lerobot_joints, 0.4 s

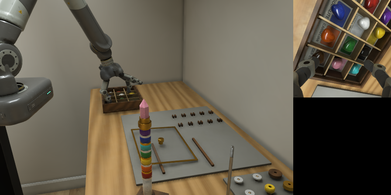R joints -63 32 -8 119 -8 17 18, 377 432 72, 21 16 -96, 76 59 27, 100, tips 0 -63 176, 30 123 159, 0 60 178, -30 125 156. Torso joints 744. Base. Camera 555 -752 486, -3 94 -35, 100 2 -3
{"j1.pos": -63.5, "j2.pos": 31.5, "j3.pos": -8.3, "j4.pos": 118.9, "j5.pos": -7.5, "j6.pos": 17.5, "j7.pos": 17.9, "grip.pos": 66, "thumb_x.pos": 0.0, "thumb_y.pos": -63.1, "thumb_z.pos": 176.2, "index_x.pos": 30.3, "index_y.pos": 122.9, "index_z.pos": 158.6, "middle_x.pos": 0.0, "middle_y.pos": 60.1, "middle_z.pos": 178.4, "ring_x.pos": -30.3, "ring_y.pos": 124.9, "ring_z.pos": 156.5, "t1.pos": 744.4, "forward.pos": 0.0, "left.pos": 0.0, "turn_left.pos": 0.0}

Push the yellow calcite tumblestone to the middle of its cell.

{"j1.pos": -67.0, "j2.pos": 28.9, "j3.pos": -11.6, "j4.pos": 118.4, "j5.pos": -8.2, "j6.pos": 21.6, "j7.pos": 21.0, "grip.pos": 66, "thumb_x.pos": 0.0, "thumb_y.pos": -63.1, "thumb_z.pos": 175.2, "index_x.pos": 30.3, "index_y.pos": 125.0, "index_z.pos": 156.9, "middle_x.pos": 0.0, "middle_y.pos": 60.4, "middle_z.pos": 178.4, "ring_x.pos": -30.3, "ring_y.pos": 125.4, "ring_z.pos": 156.4, "t1.pos": 744.3, "forward.pos": 0.0, "left.pos": 0.0, "turn_left.pos": 0.0}
